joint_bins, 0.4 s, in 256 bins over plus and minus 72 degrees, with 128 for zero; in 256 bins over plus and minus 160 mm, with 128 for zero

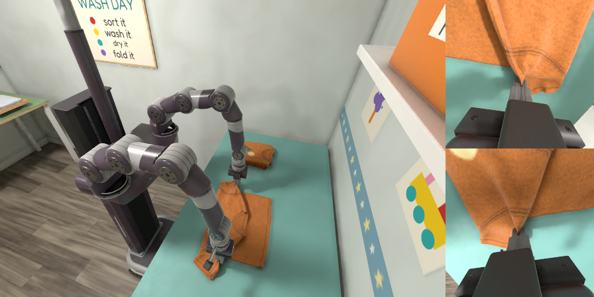R joints 2 60 12 88 0 19 -95, 484 -204 820, 0 0 -100, 100 5 0, 4. L joints 1 62 5 102 0 11 -88, 446 195 816, -1 0 -100, -100 -5 1, 3. Torso joints 773. Base. Camera 606 -542 1662, -24 74 -63, 95 31 0

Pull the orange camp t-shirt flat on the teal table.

129 109 133 148 128 123 127 14 128 112 131 145 128 123 128 0 128 128 128 128
